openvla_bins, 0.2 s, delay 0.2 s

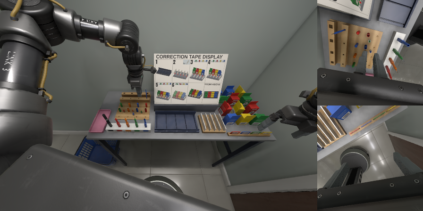R 478 103 422, 0 65 76, 96 21 -18, 110. L -106 -69 596, 0 66 75, -1 75 -66, 16. Camera 597, 0 -65 -76

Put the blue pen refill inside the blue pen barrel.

128 128 128 128 128 128 255 133 112 152 128 128 128 37
